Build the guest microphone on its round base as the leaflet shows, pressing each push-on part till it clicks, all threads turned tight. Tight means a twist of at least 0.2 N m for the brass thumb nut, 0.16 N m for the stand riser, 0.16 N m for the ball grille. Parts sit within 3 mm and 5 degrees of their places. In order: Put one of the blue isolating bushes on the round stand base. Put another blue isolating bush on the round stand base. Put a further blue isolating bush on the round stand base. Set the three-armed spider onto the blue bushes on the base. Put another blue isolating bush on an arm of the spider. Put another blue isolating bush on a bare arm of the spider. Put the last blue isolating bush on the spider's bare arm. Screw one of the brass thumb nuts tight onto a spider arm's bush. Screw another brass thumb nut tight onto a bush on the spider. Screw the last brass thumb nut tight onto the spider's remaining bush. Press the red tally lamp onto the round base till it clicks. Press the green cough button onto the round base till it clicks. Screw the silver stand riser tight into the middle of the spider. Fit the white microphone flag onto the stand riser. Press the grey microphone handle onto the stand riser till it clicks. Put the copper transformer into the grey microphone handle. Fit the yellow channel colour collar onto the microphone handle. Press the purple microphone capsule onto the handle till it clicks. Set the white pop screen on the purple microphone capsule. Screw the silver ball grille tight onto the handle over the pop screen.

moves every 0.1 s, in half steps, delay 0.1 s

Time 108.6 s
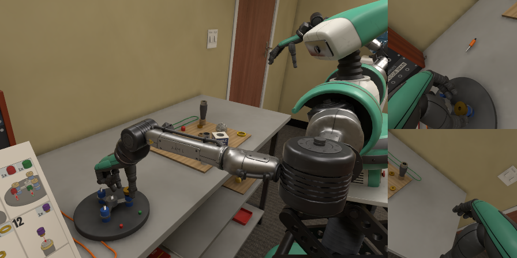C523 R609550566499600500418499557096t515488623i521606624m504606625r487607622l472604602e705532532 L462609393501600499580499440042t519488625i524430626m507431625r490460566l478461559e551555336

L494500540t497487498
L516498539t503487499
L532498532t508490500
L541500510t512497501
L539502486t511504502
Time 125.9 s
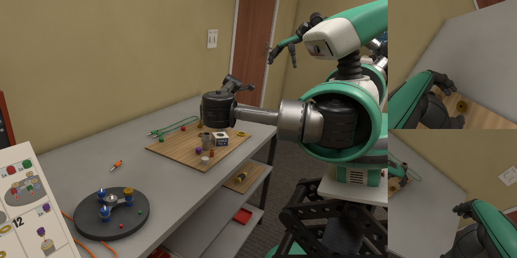C523 R608550566499600500418499557096t515488623i521606624m504606625r487607622l472604602e705532532 L539613538500600500535500406047t515484624i524422625m506422625r490460566l478461560e525564433

L500532498i500505500m500504500
L500536498t499497500i500505500m500504500
L500528500t499497500i500504500m501504500
Lt500497500i500505500m501504500
Lt500497500i500505500m500504500
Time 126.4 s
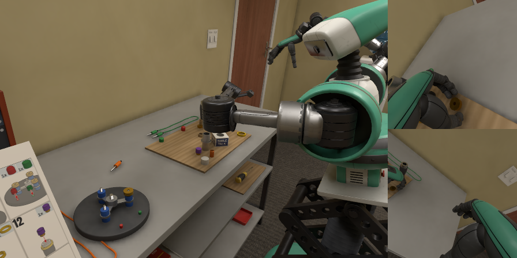C523 R608550566499600500418500557096t515488623i521606624m504606625r487607622l472604602e705532532 L539620538500600500534500406034t515478624i524430625m506429625r490460566l478461560e525568433

Lt500497500m500504500
Lt500497500i500505500m500504500
Lt500496500i500505500m500504500
Li500505500m500504500
Lt500496500i500505500m500504500
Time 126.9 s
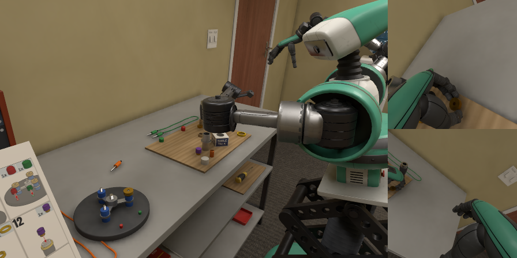C523 R608550566499600500418500557096t515488623i521606624m504606625r487607622l472604602e705532532 L539620538500600500534500406023t515474624i524437625m506435625r490460566l478461560e525568433

Lt500496500i500503500m500504500
Lt500501500i500499500m500505500
Lt500496499i499502499m500501499
Lt501492498i499505499m500502499r500500498l500500498
Lt501490498i499505499r500500497l501500497
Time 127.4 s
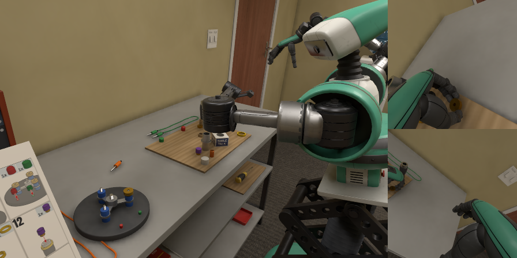C523 R608550566499600500418500557096t515488623i521606624m504606625r487607622l472604602e705532532 L539620538500600500535500406020t515474624i524439625m507438625r490460566l478461560e525568433

L500492498
L500476498t501491498i499505498m499504498r500500497l501499497
L498454494500498500500r500500497
L493428482500492500500l501500498e489460487
L484418463500488500500t500491498m500504499r500500497l500500498
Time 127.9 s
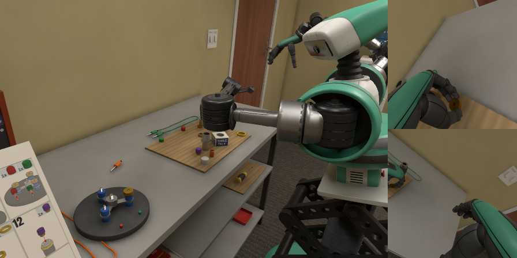C523 R608550566499600500418500557096t515488623i521606624m504606625r487607622l472604602e705532532 L539613537500600500536500407018t515472624i523440625m506438625r490460561l479460555e525566432

L472422440500484500500t500490498l500500498
L463438422498480500500t500489497i499506498r500499497l500500498
L456454410498478500500t501488497m500505498l500499498
L454468405498476500500e479482417
L454476403500474500500r499499499e483484411
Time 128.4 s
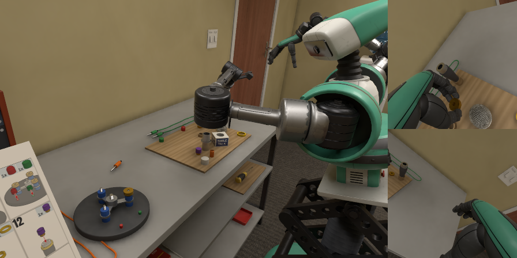C523 R608550566499600500418500557096t515488623i521606624m504606625r487607622l472604602e705532532 L530597520500600500551500414018t515472624i523440625m506438625r491459557l479460552e519558419

L454482401498474500500l500499499e489490413
L452490401498472500500e495496412
L450492401498472500500r500499499e501496412
L450494401498470498500e505500412
L450496401498470498500e511500413
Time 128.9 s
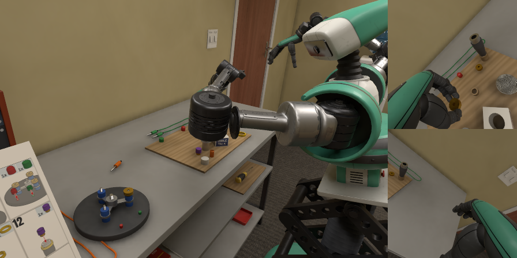C523 R608550566499600500418499557096t515488623i521606624m504606625r487607622l472604602e705532532 L517593494499600501570501429018t515472624i523440625m506438625r490458556l478459551e516556395

L450498401498470500500
L452500401498470500500
L452502401498468500500
L450500403500468500500
L450500403500470500500
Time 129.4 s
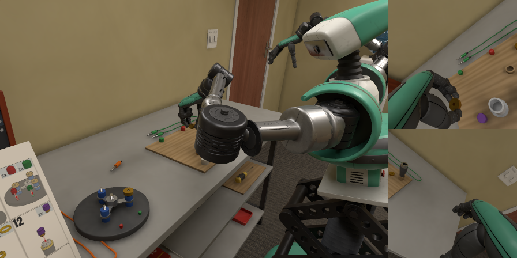C523 R608550566499600500418500557096t515488623i521606624m504606625r487607622l472604602e705532532 L504593468500600500587500451018t515472624i523440625m506438625r490458556l478459551e521557373

L450502403498470500500
L450502403498470500500
L450502403498470500500
L450502403498470500500
L450502405500470500500
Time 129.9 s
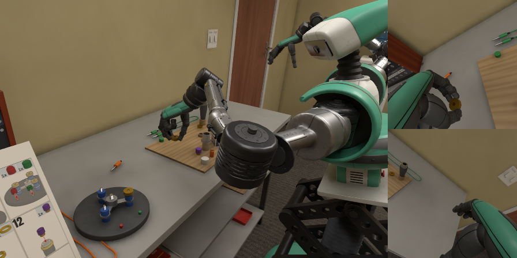C523 R608550566499600500418500557096t515488623i521606624m504606625r487607622l472604602e705532532 L491594443500600500597500476018t515472624i523440625m506438625r490458556l478459551e530558355

L448502405500470500500
L448504403500472500500
L448504403498474500500
L450502403498474500500
L450502403500476500500
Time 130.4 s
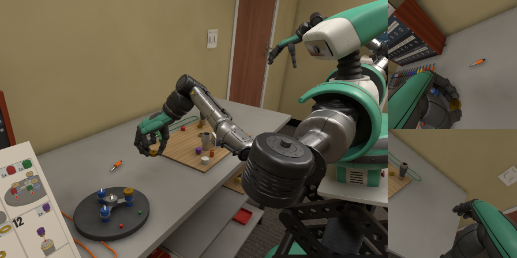C523 R608550566499600500418499557096t515488623i521606624m504606625r487607622l472604602e705532532 L478595418500600500600500502018t515472624i523440625m506438625r490458556l478459551e541558344

L448502403500476500500
L448504405498478502500
L448506405498480502500e521504485
L448506405500486500500e517506485
L450508409500490500500e515504489
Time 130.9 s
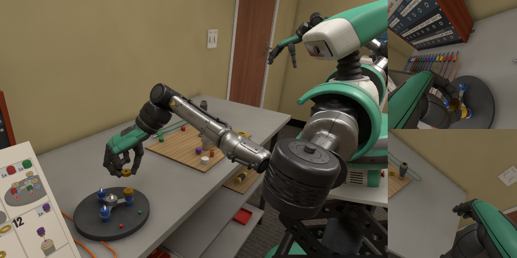C523 R608550566499600500418500557096t515488623i521606624m504606625r487607622l472604602e705532532 L464596393500600500598500521018t515472624i523440625m506438625r490458556l478459551e548557338

L455510419e509502489
L468522438
L484528469
L496526492
L500512502
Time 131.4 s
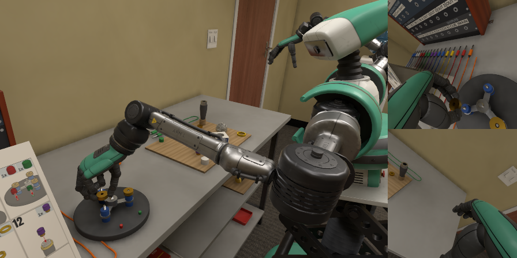C523 R608550566499600500418499557096t515488623i521606624m504606625r487607622l472604602e705532532 L456601377500600500597500524018t515472624i523440625m506438625r490458556l478459551e551558336

hold
hold
hold
L502502500
L502506502
L502510502
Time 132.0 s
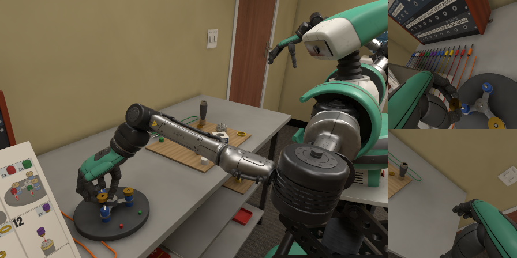C523 R608550566499600500418500557096t515488623i521606624m504606625r487607622l472604602e705532532 L456602378500600500597500524018t515472624i523440625m506438625r490458556l478459551e551558336

L502510502
L502510500
L500510500
L500512500
L500512500
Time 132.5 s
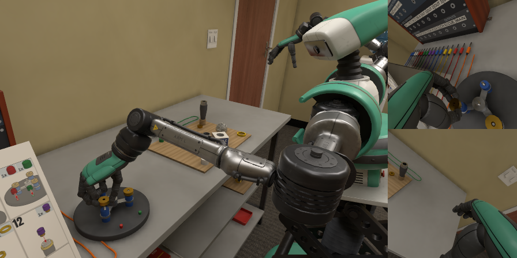C523 R608550566499600500418500557096t515488623i521606624m504606625r487607622l472604602e705532532 L456605378500600500597500524018t515472624i523440625m506438625r490458556l478459551e551558336

L500512500
L500512500
L500510500
hold
L500500500
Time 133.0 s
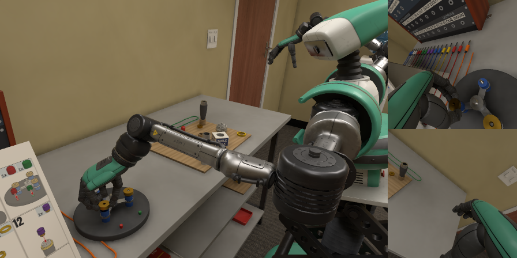C523 R608550566499600500418499557096t515488623i521606624m504606625r487607622l472604602e705532532 L456608378500600500597500524018t514472624i523440625m506438625r490458556l478459551e551558336

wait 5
Lt501492498i500504499m500504498r500499500
Lt500498500i500501500m500501500r500499500
Lt500501500i500499500m500499500r500501500
L498500498t500501500i499499500m500499500r500501500
L489504483t500502500i500498500m500498500
L476506467t500502500i500497500m500497500
L468504468t499502499i500493500m500495500r500500502l500501501
L463504480i500493500m500495500r500500504l500501503
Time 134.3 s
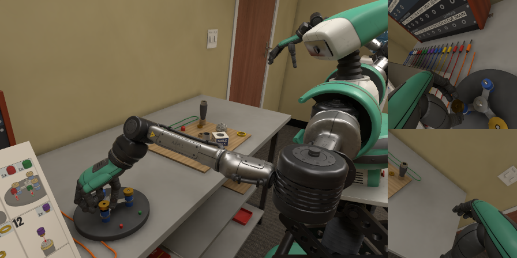C523 R609550566499600500418499557096t515488623i521606624m504606625r487607622l472604602e705532532 L454608375500600500597500524029t515481625i523438625m506436625r490458556l478459551e551558336

L462504502t502493499r500501503l500501503
L467500522t504492499r500501506l501501505
L482498539t506491500
L501500546t510494500r500500504l500500503
L522502539t510501501r500500502l500500502
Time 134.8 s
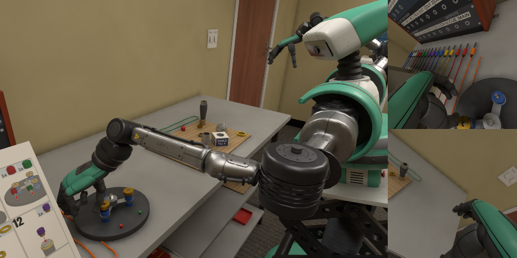C523 R608550566499600500418499557096t515488623i521606624m504606625r487607622l472604602e705532532 L446609375500600500597500524027t509473623i523431625m506431625r490460563l479460556e545559340

L537502518t507506501r500500502l500500502
L538500492t502506501
L527498476t498503501
L510500465t495502501l500501501
L496500462t492501501
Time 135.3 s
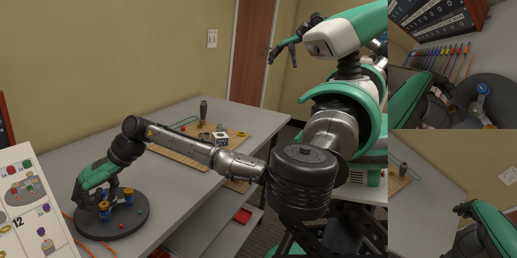C523 R609550566499600500418499557096t515488623i521606624m504606625r487607622l472604602e705532532 L453609378500600500597500524030t522476624i523431625m506431625r490460566l478460559e549558337

L480502467t491497500
L467502480t491491499
L462502502t496488498
L467500522t500488498
L482498537t504491499
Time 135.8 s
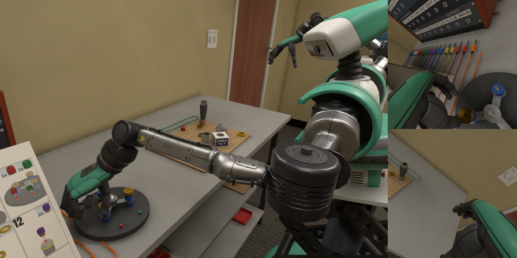C523 R608550566499600500418499557096t515488623i521606624m504606625r487607622l472604602e705532532 L449609372500600500597500524034t509480625i523431625m506431625r490460566l478461560e548558338

L499498542t507495499
L520500535t508500501
L537502518t507505501
L538502494t504508502
L531502476t501511502
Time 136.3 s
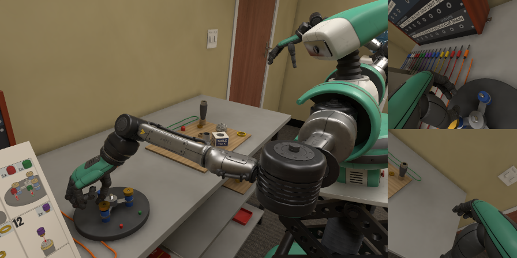C523 R608550566499600500418500557096t515488623i521606624m504606625r487607622l472604602e705532532 L450609380500600500597500524020t517465622i523431625m506431625r490460566l478461560e546559339

L514502465t498511502
L498502460t493510502
L480502465t490505501
L468502476t489497500
L462502498t491490499
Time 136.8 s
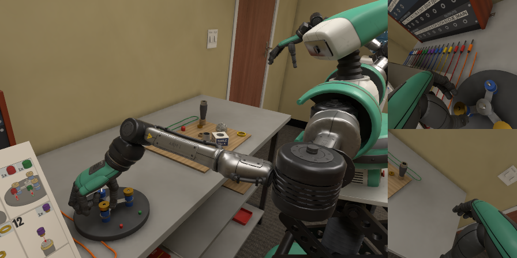C523 R609550566499600500418499557096t515488623i521606624m504606625r487607622l472604602e705532532 L453609374500600500597500524042t520488626i523431625m506431625r490460566l478461560e550558337

L465502518t496486499
L480500535t502486499
L499500544t507488499
L520500539t511494500
L537502522t511503501
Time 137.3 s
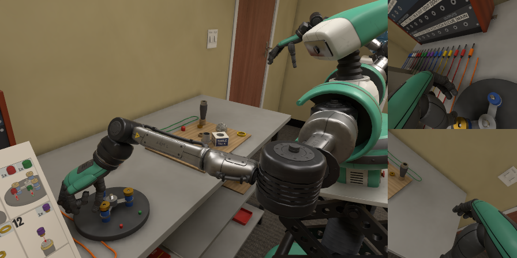C523 R608550566499600500418499557096t515488623i521606624m504606625r487607622l472604602e705532532 L447609377500600500597500524023t506468622i523431625m506431625r490460566l478461560e545559340

L538502496t508509502
L531502480t503513503
L519502479t498513502
Lt494512502
L501502492t492508501
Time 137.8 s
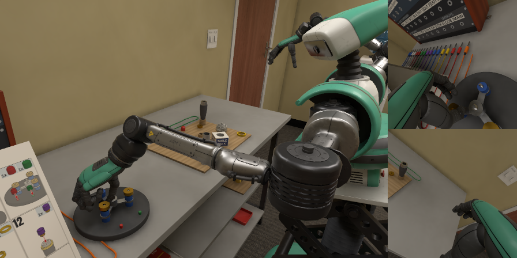C523 R609550566499600500418500557096t515488623i521606624m504606625r487607622l472604602e705532532 L454609378500600500597500524028t523473624i523431625m506431625r490460566l478461560e550558337

Lt492503500
L500500496t493500500
L495500484t496498500
L488500473t497497500
L478500473t499495499
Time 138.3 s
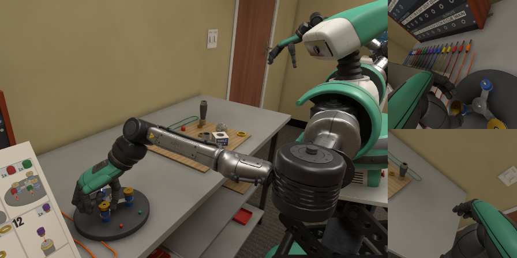C523 R608550566499600500418499557096t515488623i521606624m504606625r487607622l472604602e705532532 L454609376500600500597500524037t513482625i523431625m506431625r490460566l478461560e550558336

L469500486t500494499
L466500506t502494499
L471500522t503495500
L484500535t505495500
L501500542t507497500
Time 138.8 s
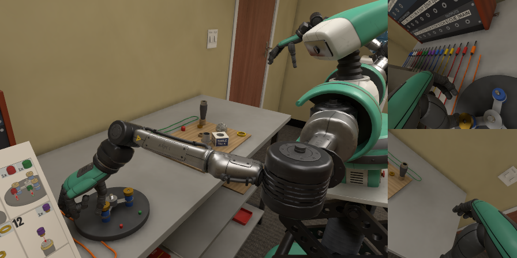C523 R608550566499600500418499557096t515488623i521606624m504606625r487607622l472604602e705532532 L447609373500600500597500524030t509476624i523431625m506431625r490460566l478461560e546558339

L522500535t507501501
L537502518t506505501
L540502494t504507502
L533502476t500509502e531500478
L516502465t497509502e523502483
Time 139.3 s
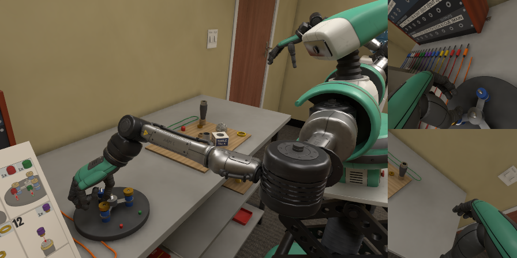C523 R608550566499600500418500557096t515488623i521606624m504606625r487607622l472604602e705532532 L451609380500600500597500524024t520470623i523431625m506431625r490460566l478461560e547558339

L500502460t492508501e513504489
L482502465t491503500
L470504476t490496499
L464502498t490488498
L467500518t495484498
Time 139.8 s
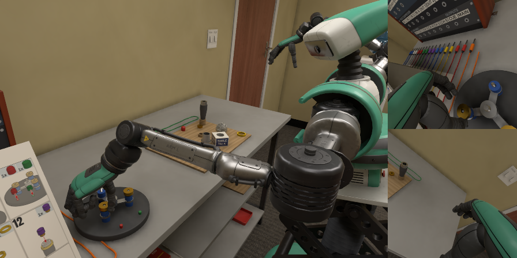C523 R609550566499600500418499557096t515488623i521606624m504606625r487607622l472604602e705532532 L451610372500600500597500524044t516490625i523431625m506431625r490460566l478461560e549559337

L482500535t500484498
L497500542t506488499
L504500534t509494500
Lt509501502
Lt507504502
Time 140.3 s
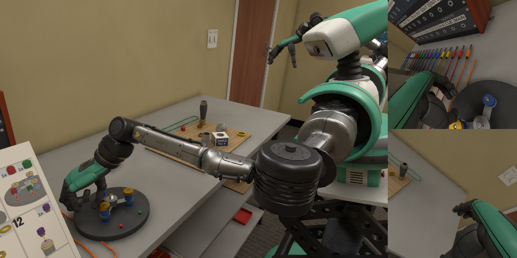C523 R608550566499600500418500557096t515488623i521606624m504606625r487607622l472604602e705532532 L447610379500600500597500524022t511468622i523431625m506431625r490460566l478461560e544559341

L500500500t502505501
Lt500505501
L504500500
L510498501
L514498501t499503500
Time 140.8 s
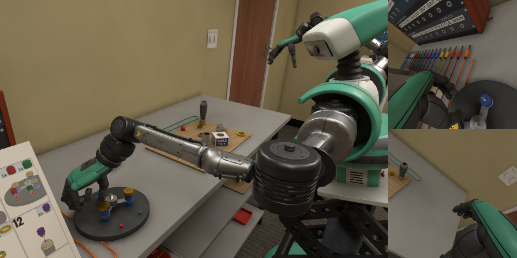C523 R608550566499600500418500557096t515488623i521606624m504606625r487607622l472604602e705532532 L447610379500600500597500524028t516473624i523431625m506431625r490460566l478461560e544559341

L516498499
L516500497t497506501
L516500497t496507501
L516500497t495508501
L514500493t494508501
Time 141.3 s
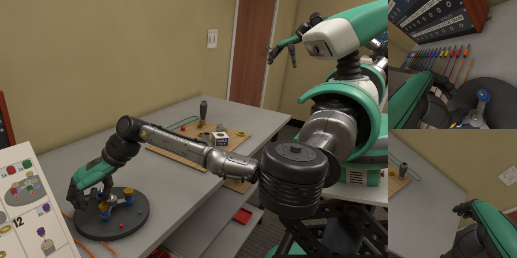C523 R608550566499600500418500557096t515488623i521606624m504606625r487607622l472604602e705532532 L450610380500600500597500524026t518472624i523431625m506431625r490460566l478461560e546559339

L511500487t494509501
L511500485t492509501
L502498498500500500500t491509500
L498500500t489508500
Lt490505500
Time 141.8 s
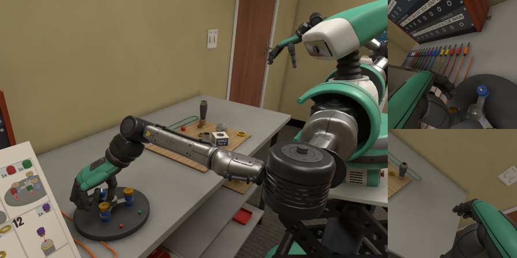C523 R608550566499600500418500557096t515488623i521606624m504606625r487607622l472604602e705532532 L452609380500600500597500524031t519477625i523431625m506431625r490460566l478461560e548559338

Lt492503500
Lt492501499
L502500494t492500499
Lt492501499i500498500m500498500
L502498498t492503499i500497500m500497500
L504494504t492502499
L504488504
